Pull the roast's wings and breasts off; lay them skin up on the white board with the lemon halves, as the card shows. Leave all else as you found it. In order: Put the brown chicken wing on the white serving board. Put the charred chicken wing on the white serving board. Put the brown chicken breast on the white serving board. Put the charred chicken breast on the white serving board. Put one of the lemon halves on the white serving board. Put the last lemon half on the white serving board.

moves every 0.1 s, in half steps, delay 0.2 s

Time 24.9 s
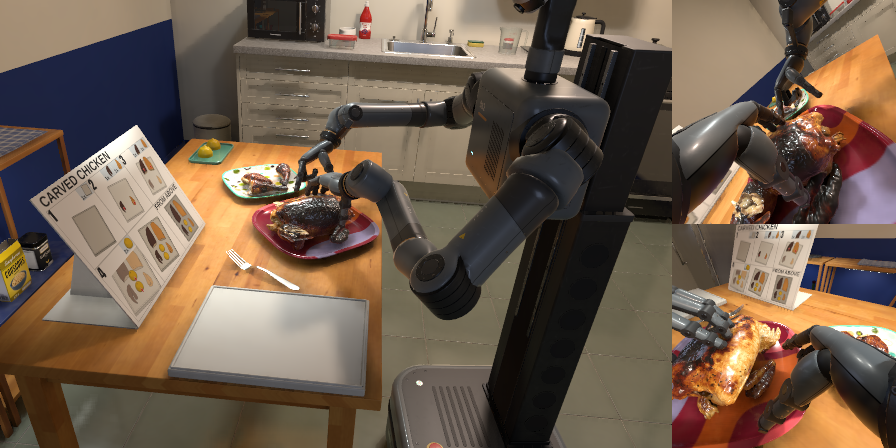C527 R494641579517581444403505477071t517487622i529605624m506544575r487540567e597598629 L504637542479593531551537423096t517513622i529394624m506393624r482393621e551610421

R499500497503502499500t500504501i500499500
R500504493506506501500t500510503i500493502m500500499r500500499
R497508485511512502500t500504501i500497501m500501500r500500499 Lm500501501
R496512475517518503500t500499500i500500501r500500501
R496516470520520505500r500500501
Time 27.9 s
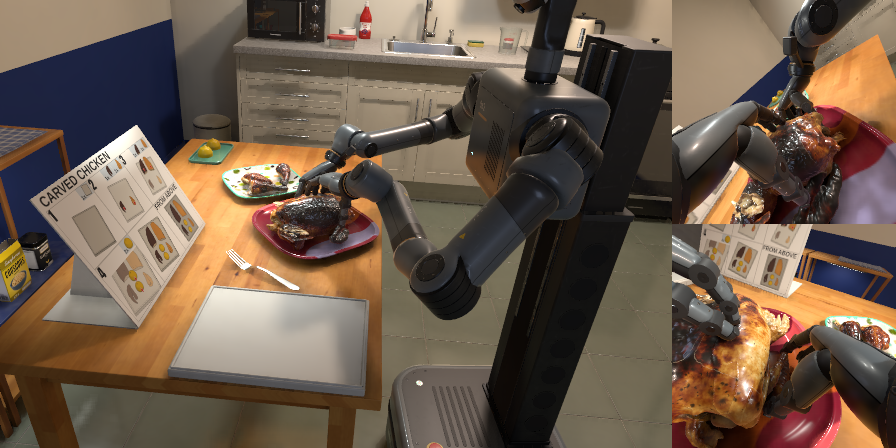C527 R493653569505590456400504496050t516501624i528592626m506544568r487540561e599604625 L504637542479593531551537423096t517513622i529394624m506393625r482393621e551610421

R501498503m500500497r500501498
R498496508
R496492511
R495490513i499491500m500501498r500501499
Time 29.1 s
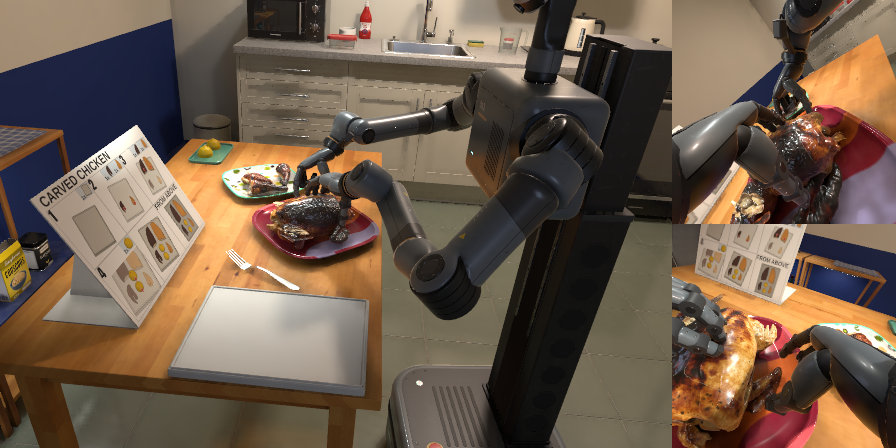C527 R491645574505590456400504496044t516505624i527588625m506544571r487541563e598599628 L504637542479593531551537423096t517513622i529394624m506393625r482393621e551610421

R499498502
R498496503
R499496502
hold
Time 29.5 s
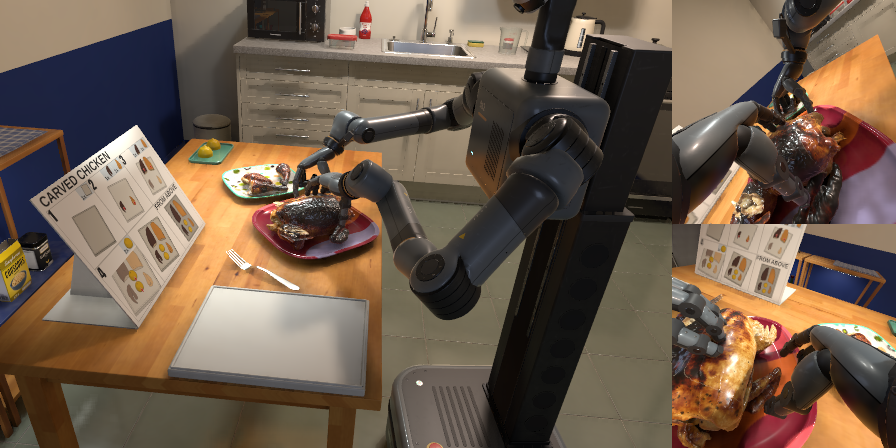C527 R491645574505590456400504496045t516504624i527589625m506544575r487540567e598598628 L504637542479593531551537423096t517513622i529394624m506393625r482393621e551610421

hold
Rt500499500
R500500500502492501500t500505500i499495500 Lm500501500
R498500499502484504500t500510500i499489500
R496498500503476506500t500510500i499489500
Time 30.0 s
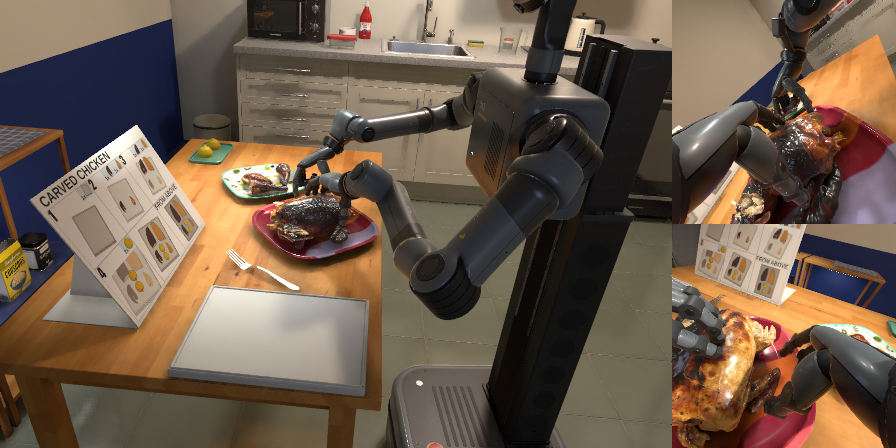C527 R491644574505590457400503494044t516504624i527587625m506544575r487540567e598598629 L504637542479593531551537423096t517513622i529394624m506393625r482393621e551610421

R497498498505470507500t500509500i499494500
R497498498505466507500t500507500i499495500
R497500498505464507500t501500500i500496500r500500499 Lm500501501
R497500498504464509500i500498500r500499500
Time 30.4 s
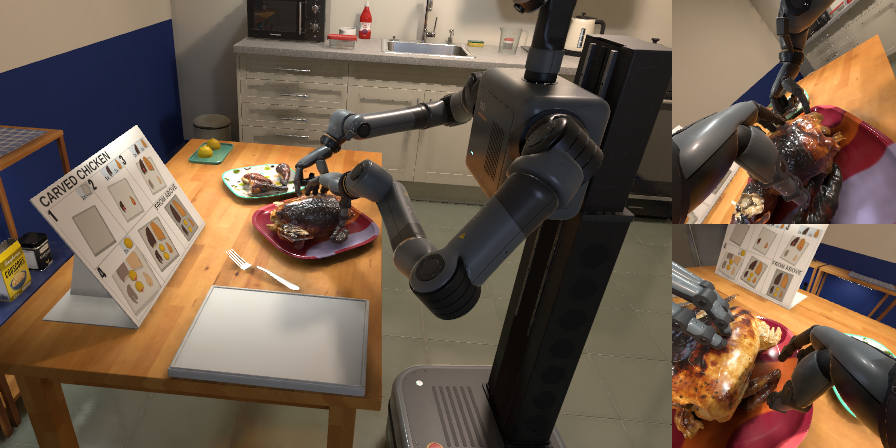C527 R491644574509592461403499477029t516515624i526577625m506544575r487540567e594595630 L504637542479593531551537423096t517513622i529394624m506393624r482393621e550610421

R497500498504466509500t500502500i500499500
R497498498507466508500t500505499i500496499r500500499
R497498498507466508500t500502500i500500499r500501500 Lm500501500
R498500496505464507500t500501500i500501500
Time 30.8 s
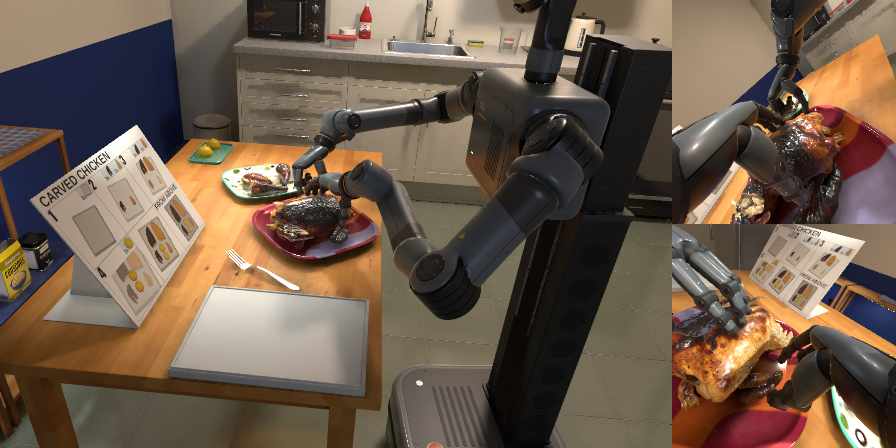C527 R490644574512594468414494449024t517517624i526573625m506544575r487540567e589594630 L504637542479593531551537423096t517513622i529394624m506393625r482393621e551610421

R498500496505464507500r500500501
R497498498507466508500
R497498498505466507500
R498500496505466507500
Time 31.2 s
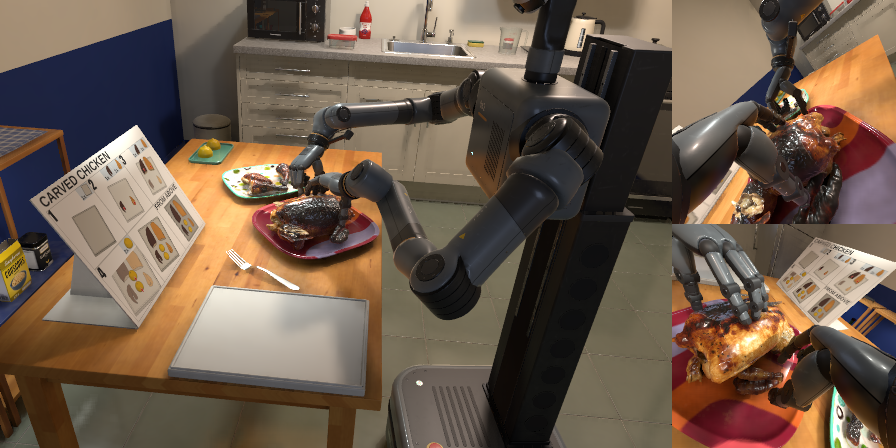C527 R489644574513596474429491431024t517518624i526574625m506544575r487540567e583595628 L504637542479593531551537423096t517513622i529394624m506393625r482393621e551610421

R498502496505466507500
R499510497504474505500 Lm500501500
R501518494502484504500
R502524492
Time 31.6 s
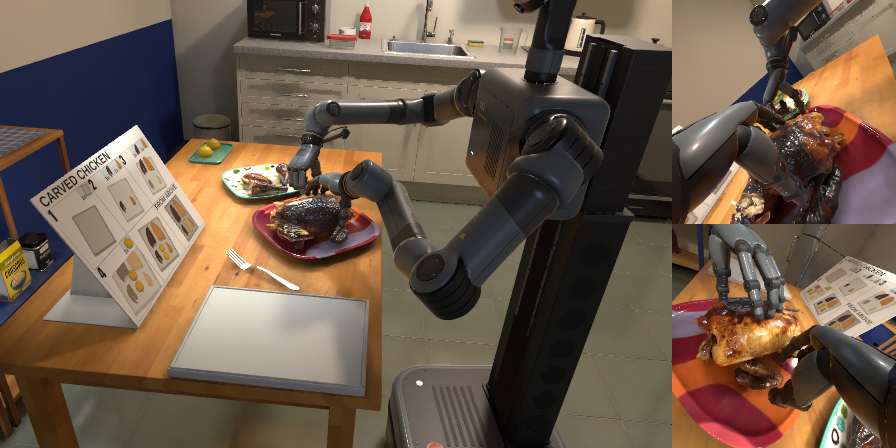C527 R489645573513597481449491415024t517518624i526574625m506544575r487540567e578597626 L504637542479593531551537423096t517513622i529394624m506393625r482393621e551610421

R501524494502498501500
R503524495
R502518497
R501512498
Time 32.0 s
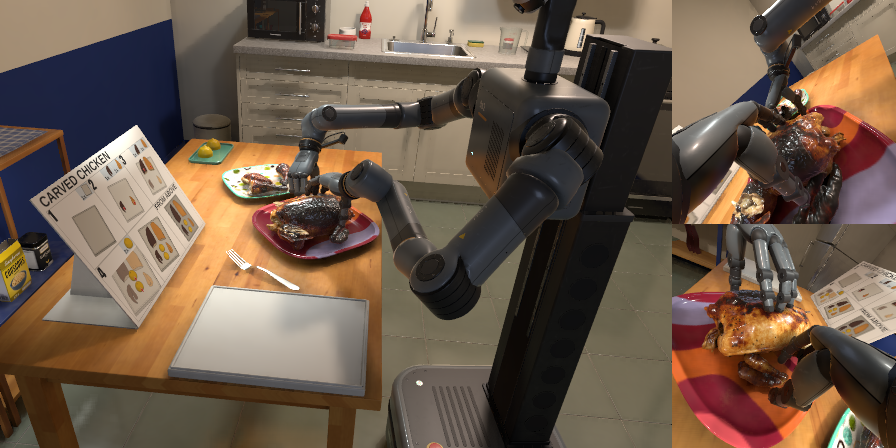C527 R489650572513598483453491412024t517518624i526574625m506544575r487540567e577599625 L504637542479593531551537423096t517513622i529394624m506393625r482393621e551610421

R501508498
hold
hold
hold
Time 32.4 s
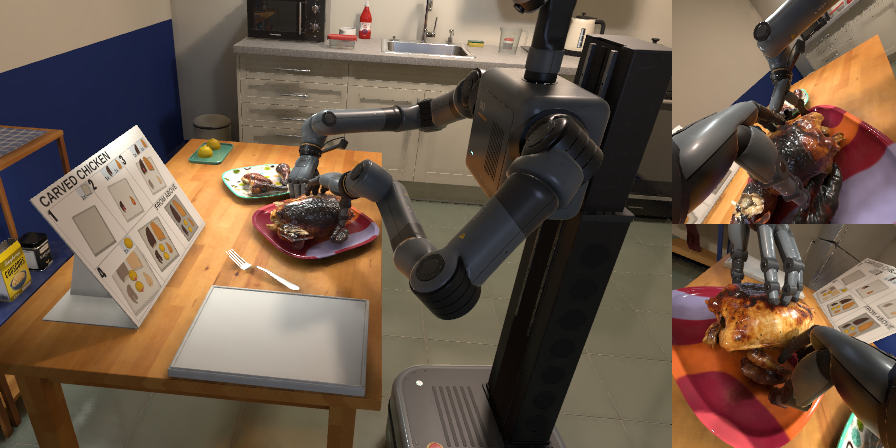C527 R489652571513598483453491412024t517518624i526574625m506544575r487540567e577600625 L504637542479593531551537423096t517513622i529394624m506393625r482393621e551610421

Rt500506500i500494500
Rt500512500i499489500
Rt500512500i499488500
Rt500502499i500498499
Rt500506498i499493498m500500499r500500498
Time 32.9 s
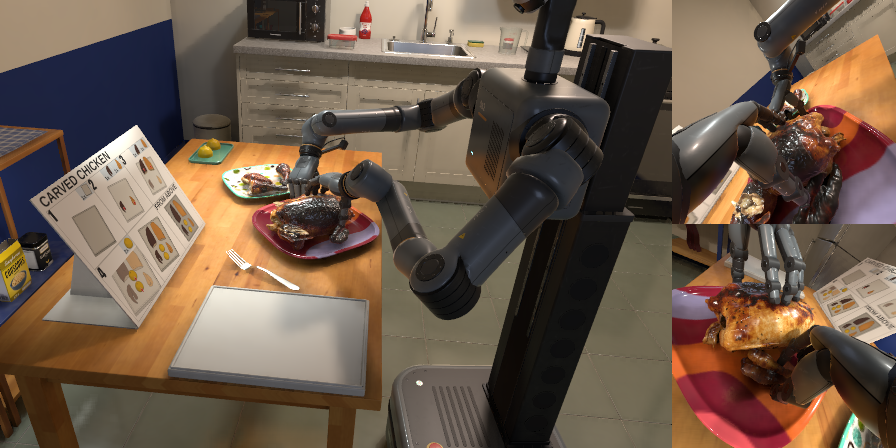C527 R489652571513598483453491412009t517528624i525564625m506544575r487540567e577600625 L504637542479593531551537423096t517513622i529394624m506393625r482393621e551610421

Rt501513496i499487495m500500497r500500497
Rt502517495i499483494r500500497
Ri499488496m500500497r500500497
Rt502513496i499489496m500500497r500500497
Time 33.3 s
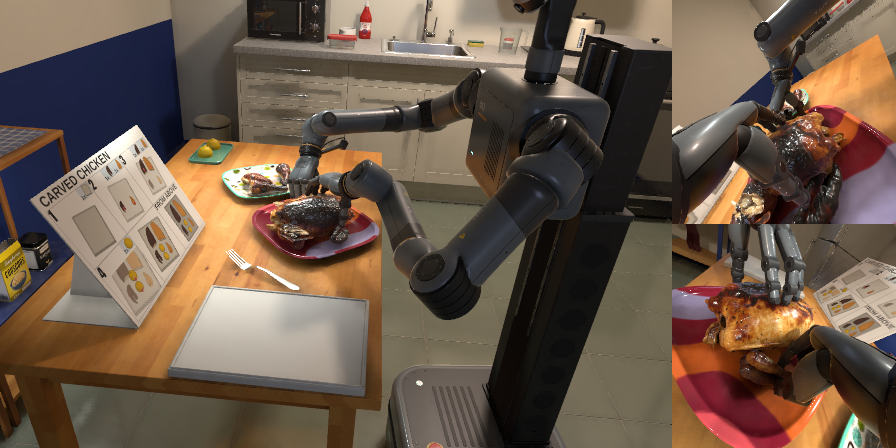C527 R489652571513598483453491412001t516533622i525558623m506544572r487540564e577600625 L504637542479593531551537423096t517513622i529394624m506393625r482393621e551610421

Rm500500497r500500497
Rt503513496i499488496m500500497r500500497
Rt503513496m500500497r500500497
Rt503511497i499490497m500500497
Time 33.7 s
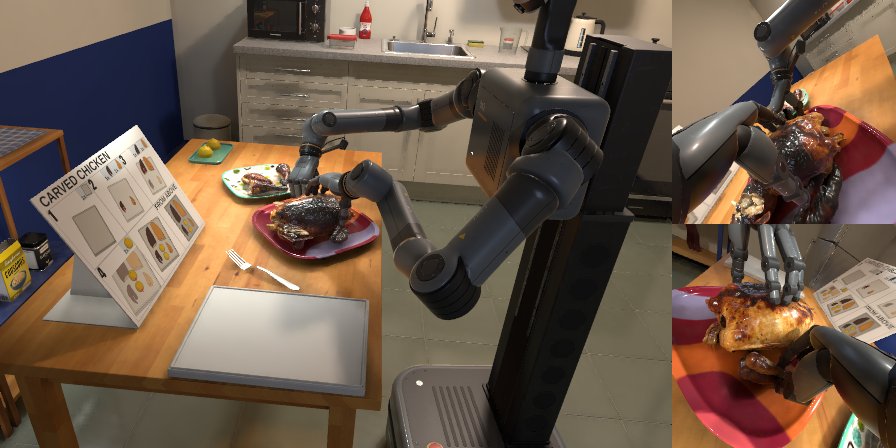C527 R489652571513598483453491412000t516534622i524558623m506544569r487540561e577600625 L504637542479593531551537423096t517513622i529394624m506393625r482393621e551610421

R499502502t502504499i500497499m500500497r500501497
R500502504t502504500m500500497
R499500509t502505499i500496498m500501498
R499498513t502507499i500493498r500502499
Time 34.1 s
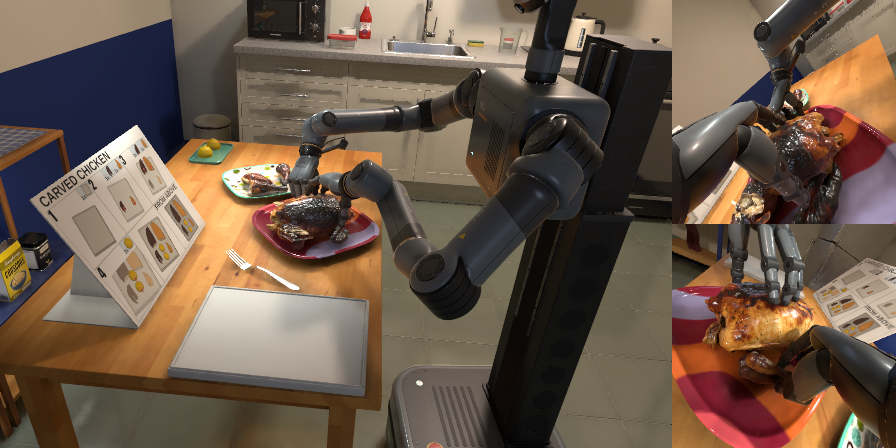C527 R489652572513598483453491412001t516534622i525559624m506544565r487541557e577600625 L504637542479593531551537423096t517513622i529394624m506393625r482393621e551610421

R499496513t501509497i499491497
R498494511
R498490511t501505499i499495499
R499488509
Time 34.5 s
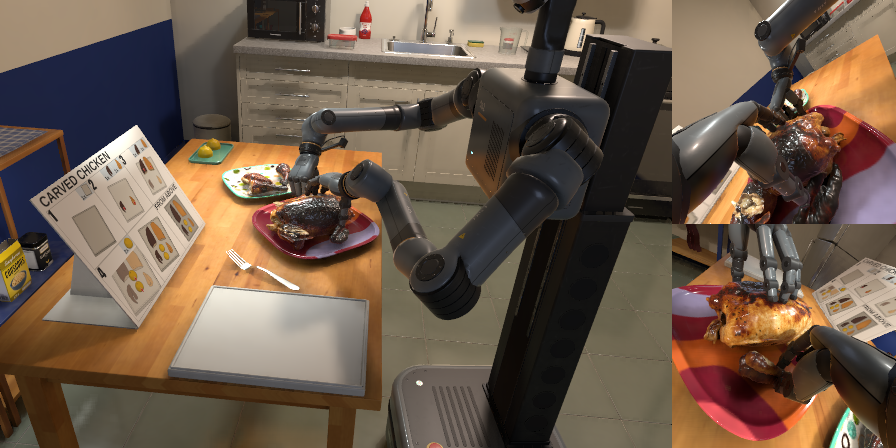C527 R489651574513598483453491412001t516534622i525558624m506545564r486543556e578599625 L504637542479593531551537423096t517513622i529394624m506393625r482393621e551610421

R499488506t502505499
R500492504
R499494502t502504499i500497499m500500501r500499501
Rt502503500m500500502r500499502
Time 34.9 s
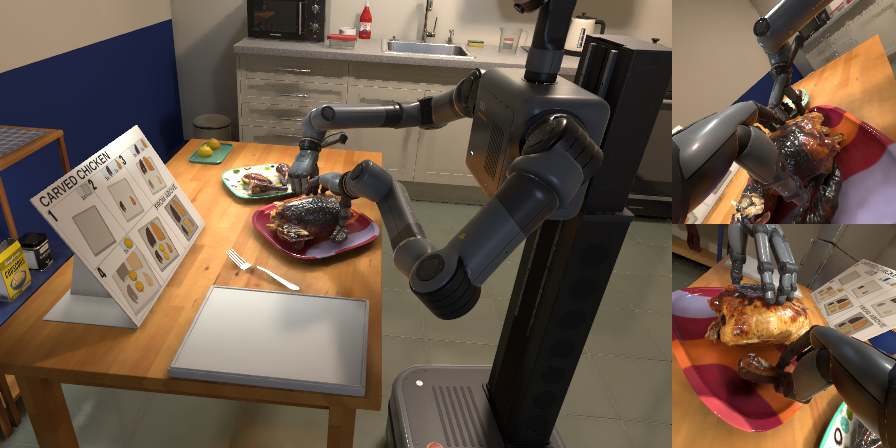C527 R489649576513598483453491412001t516534623i525558624m506545564r486543556e578598626 L504637542479593531551537423096t517513622i529394624m506393625r482393621e551610421

R500498500t502502500i500498500m500500503r500499503 Lm500501500
Rm500499503r500499503 Lm500501500
Rt501503499i500497499 Lm500501500
Rt500505499i499495498 Lm500500501
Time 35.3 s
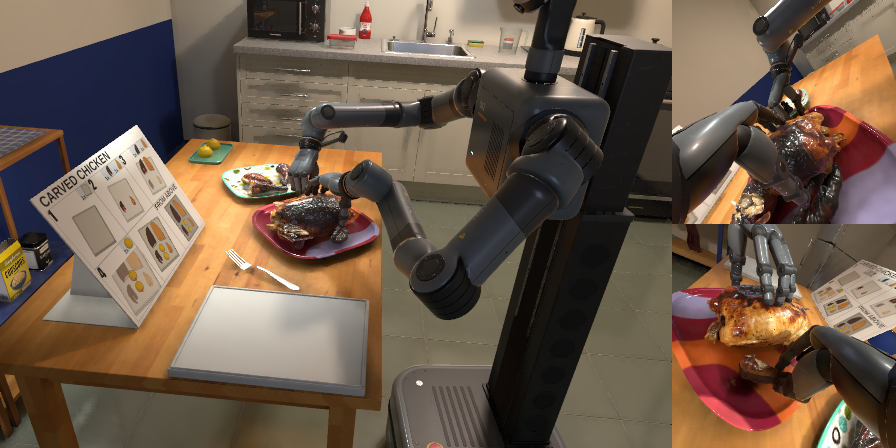C527 R489649576513598483453491412001t517533623i525559625m506544567r487542559e578598626 L504637542480593531551537423096t517513622i529394624m506393624r482393621e551610421

Rt500506498i499494498m500500499 Lm500500501
Rm500501498r500501499
Rt501506498r500501498 Lm500501500
R500496500m500501498
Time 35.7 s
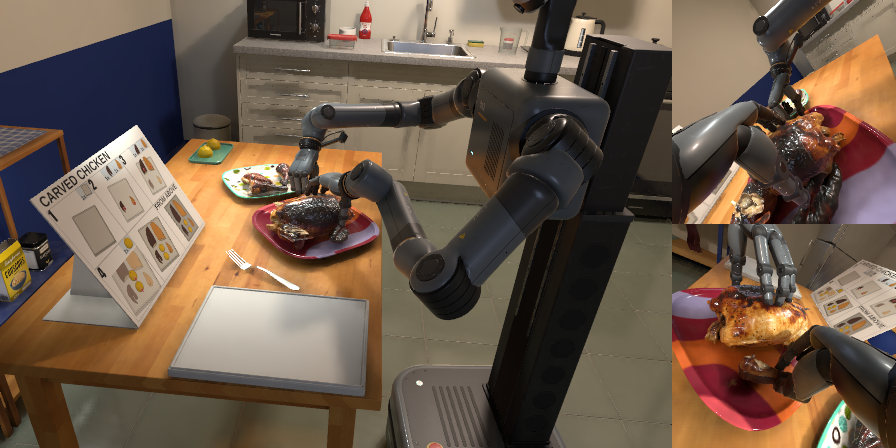C527 R489649576513598483453491412001t516534623i524558625m506544566r487542559e578598626 L504637542479593531551537423096t517513622i529394624m506393625r482393621e551610421

R500490500 Lm500501499
R500480500
R500470500
R500470500i500494498r500500499
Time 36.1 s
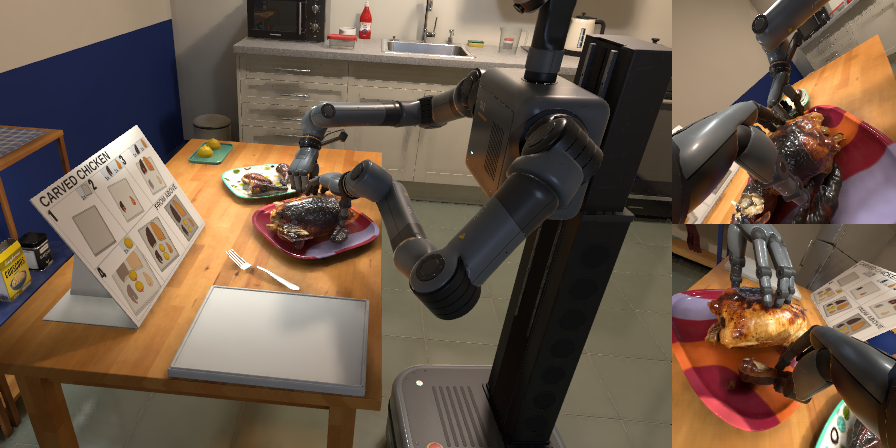C527 R489647576513598483453491412001t516534623i524558625m506545565r487542558e578597626 L504637542480593531551537423096t517513622i529394624m506393624r482393621e551610421

R500476500t502506499
R498484499i500493498m500500499
Rt502507498 Lm500501501
R500498500i500492497r500501499
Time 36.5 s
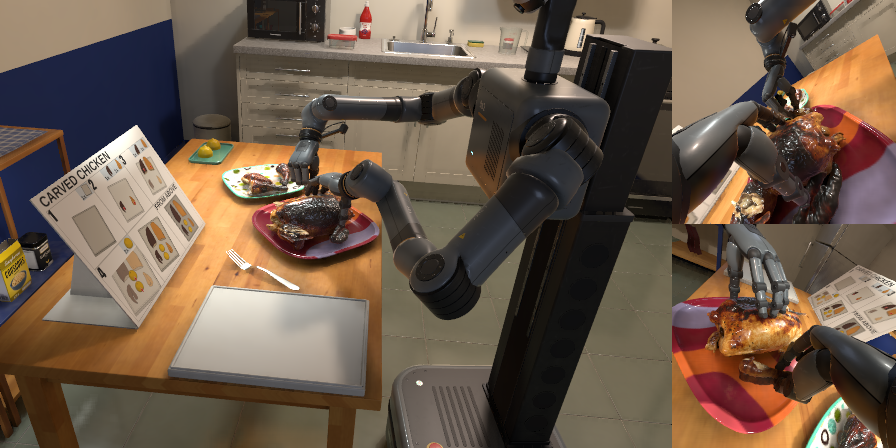C527 R489642576513598483453491412001t516534623i524558625m506545564r487542557e578595627 L504637542480593531551537423096t517513622i529394624m506393624r482393621e550610421

Rt502508498
hold
hold
R500490500 L501490498
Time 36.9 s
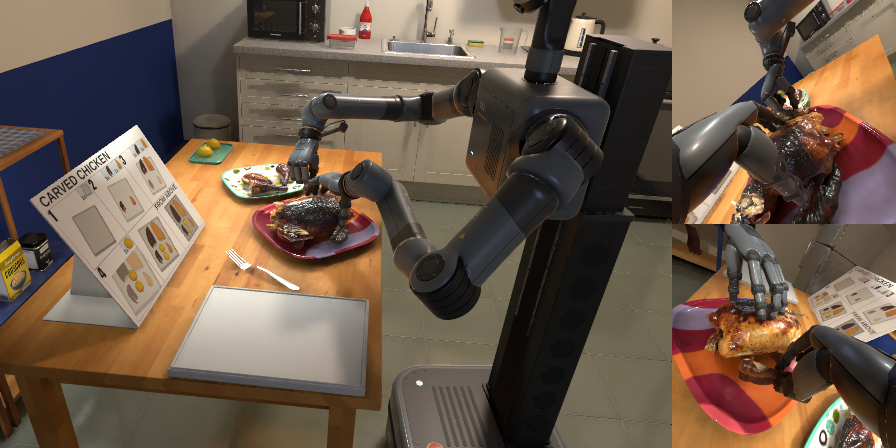C527 R489641576513598483453491412000t516534623i524557624m506545564r486543556e578595627 L504637542479593531551537423096t517513622i529394624m506393625r482393621e550610421

R500474500 L501480494
R501452498 L499466486
R501436498e497468512 L494458474498498499500
R498424492e491466511 L482456455498494499500m500499500
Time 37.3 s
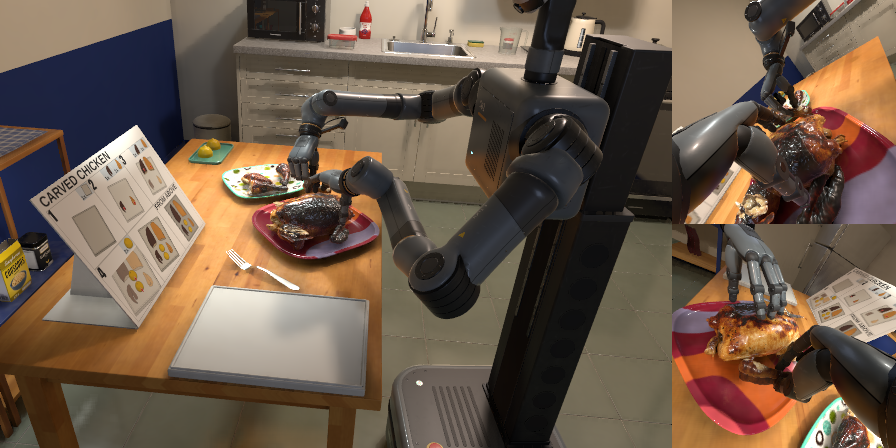C527 R489636576513598483453491412000t516534623i524557624m506545564r486543556e577593628 L504633540480593531551537422096t517513622i529394624m506394625r482393621e550608420

R496422484501500498500 L472464437498492499500
R491436467504500498500 L460478421498490499500
R487458446506500497500 L453490410499488497500
R481480424509498496500 L452498403499486497500
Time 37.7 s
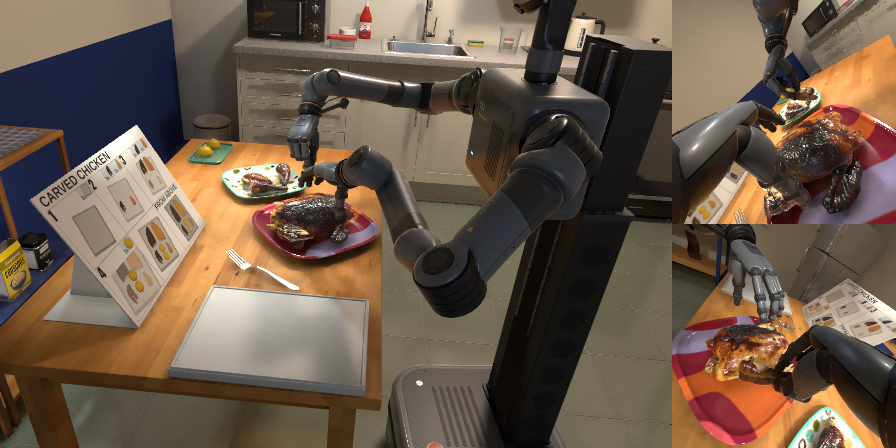C527 R488620571514598485453494412000t516534623i524557624m506545564r486543556e574587629 L497625525478593529556536426096t517513622i529394624m506393625r482393621e551601410

R479494409510498494500 L454498399498486499500
R478502402510498494500t502509498 L458498397498486499500e538450443
R482506399512498495500t502510497i499491497 L462498397498486499500
R485506399512498495500t502512496i499489496 L465496397497486498500
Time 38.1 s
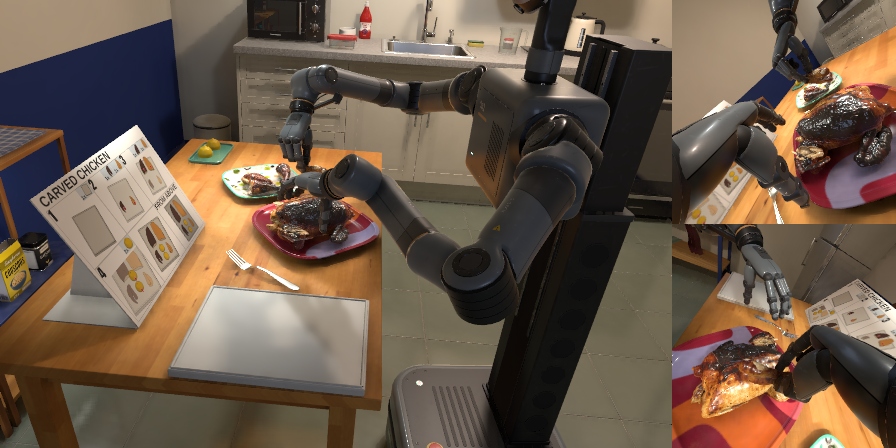C527 R484619554518598492454501411000t516534623i524557624m506545564r486543556e561588623 L489625506477594526563535431096t517513622i529394624m506393625r482393621e559592397

R488506398512498495500t503513496i499487495 L469498394497486498500
R491506400512498495500t503514495i499486494 L473498394498486499500
R495506400512498495500i499485494 L479498393499486497500
R501504399512498495500 L484496391499486497500
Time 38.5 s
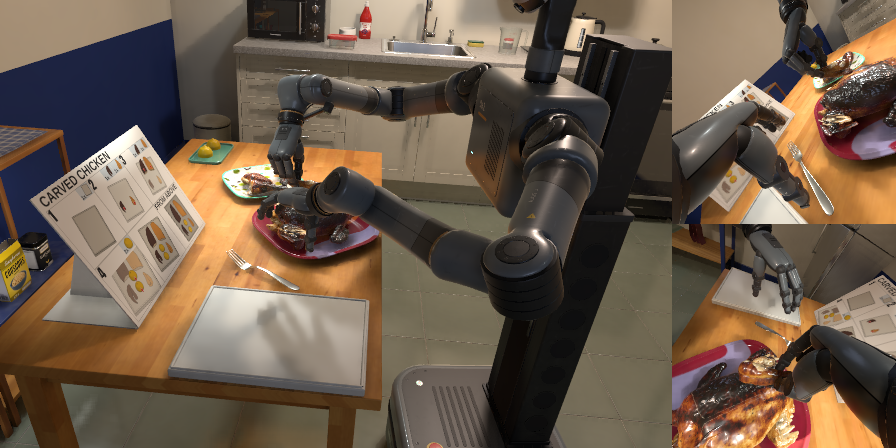C527 R482620530523597503456513411000t515536623i524557624m506545564r486543556e546590611 L482624480475594522571533438096t517513622i529394624m506393625r482393621e568582388

R503504400512498495500i499486494 L489496392498486499500
R507506400512498495500 L493496392498486499500
R512506400510498494500 L496498391497486498500
R518506402510498494500 L499498391497486498500
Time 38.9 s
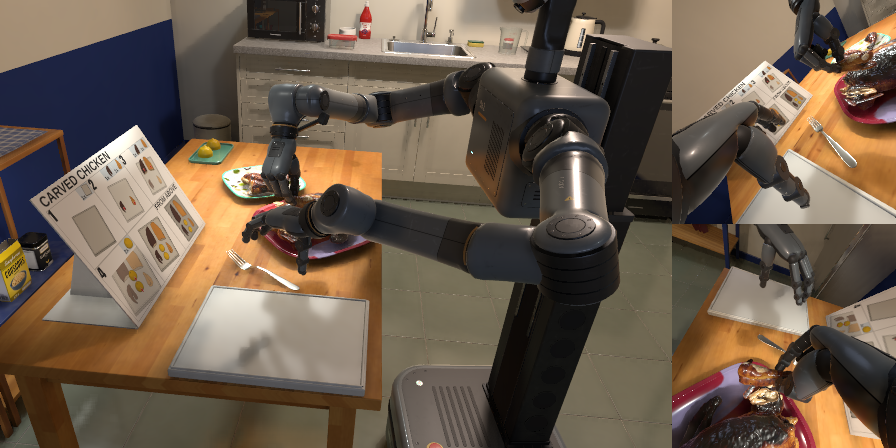C527 R483621512527596512458522412000t515535623i524557624m506545564r486543556e534590595 L480624460475595519577532445096t517513622i529394624m506393625r482393621e580569382

R520506401512500495500 L501496390498486499500
R525506401512500495500 L508496391498486499500
R526506404511498497500t505514495 L510496395499486497500
R526512411509498496500 L510498404498488496500
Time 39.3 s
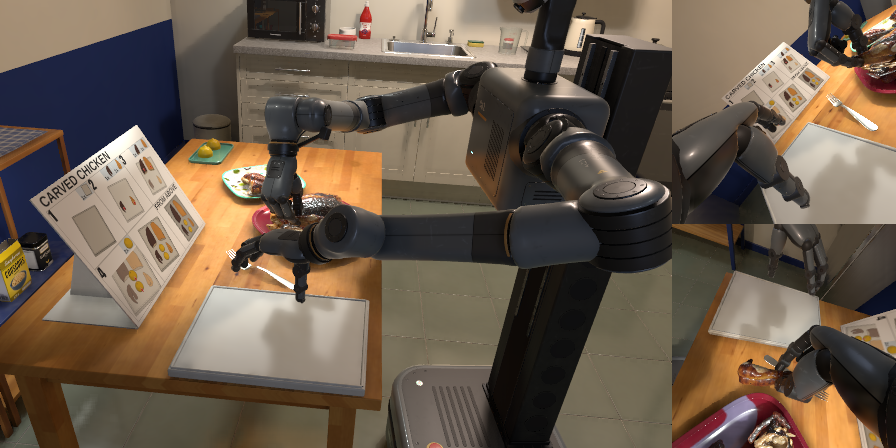C527 R487623490531593520460532414000t515535623i524556624m506545564r486543556e526588577 L480623436474595515583530453096t517513622i529394624m506393625r482393621e589556381

R526520416509498496500 L508498419498490499500
R525532424509498496500 L507498444498492499500
R525540433506498497500 L504498465498494499500
R523546440505500499500 L503500483
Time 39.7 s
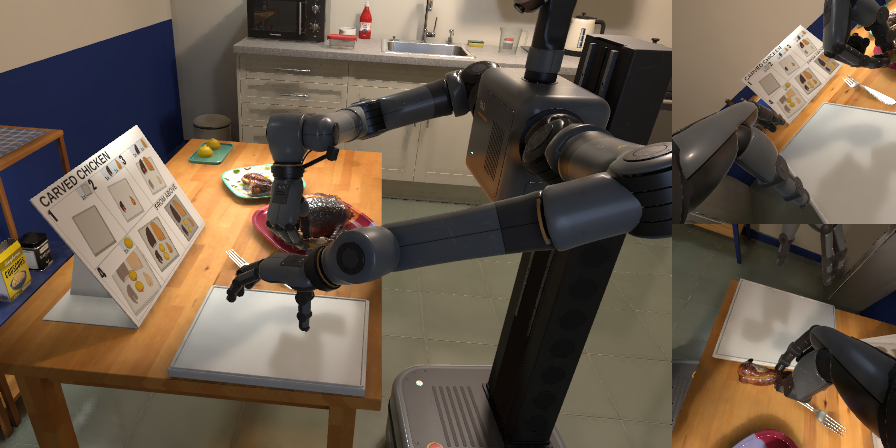C527 R494628471534589529463541417000t515535623i524556624m506545564r486543556e524587559 L482622417473596512587529460096t517513622i529394624m506393625r482393621e594547382

R520552445505500499500
R518550453504498498500 L500498500
R515546462503498499500
R510538476503500499500
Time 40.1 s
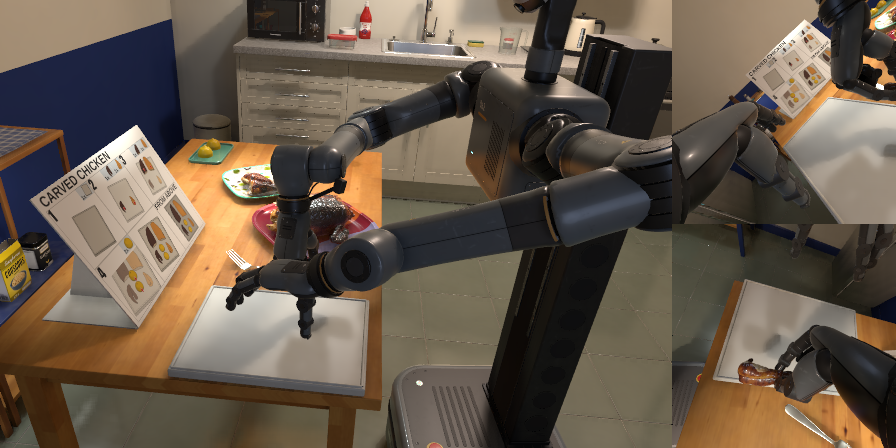C527 R498639459536587533465545418000t515535623i524556624m506545564r486543556e526588546 L482622416474596511587529460096t517513622i529394624m506393625r482393621e595546382

R505530487
R503520495e502502497
R502512501
R499506502
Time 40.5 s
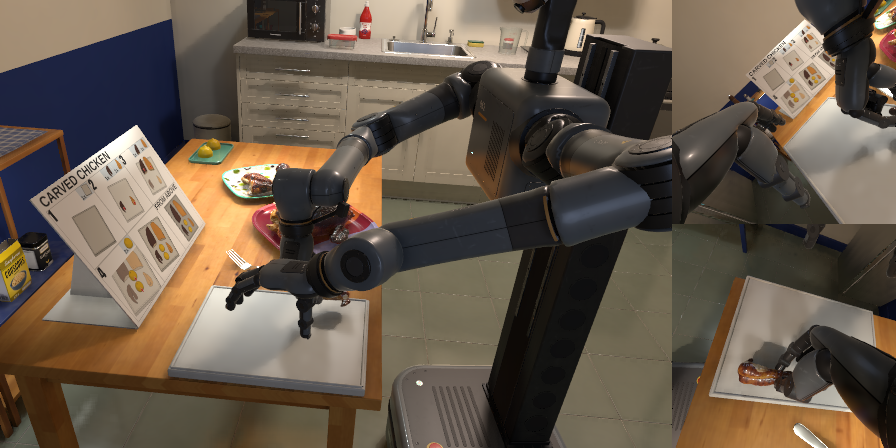C527 R499645457536587534465546419000t515535623i524556624m506545564r486543556e528590542 L482622416474596512587529460096t517513622i529394624m506393625r482393621e595546382

R500502500
hold
hold
hold
hold
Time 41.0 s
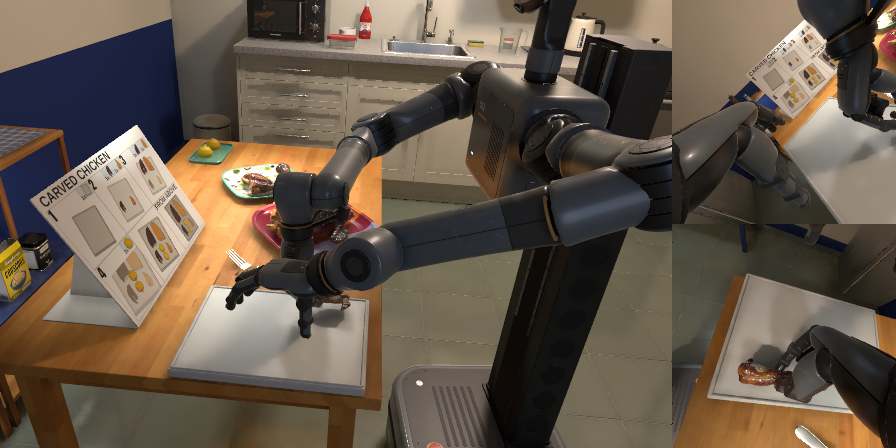C527 R499646457536587534465546419000t515535623i524556624m506545564r486543556e528590542 L482622416474596511587529460096t517513622i529394624m506393625r482393621e595546382

R501498503
Rt506514495i499486494
hold
hold
R500502500
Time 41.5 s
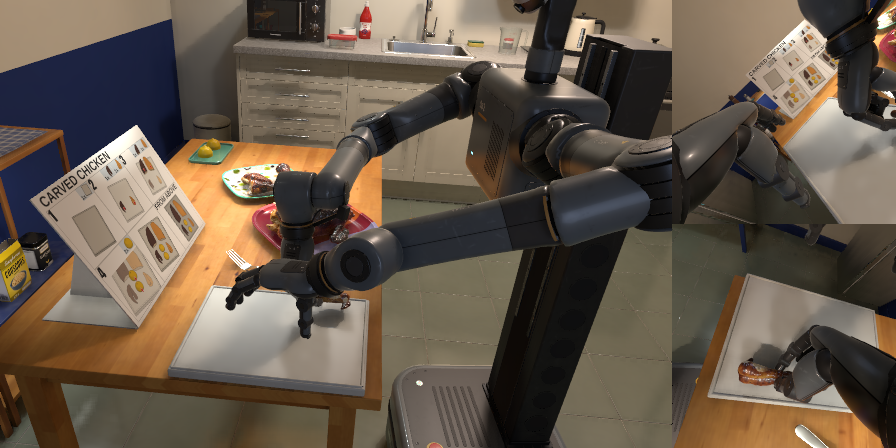C527 R499645457536587534465546419000t516535623i524556624m506545564r486543556e528590542 L482622416474596511587529460096t517513622i529394624m506393625r482393621e595546382

R500504500
R500506500
R500508500
R500508500
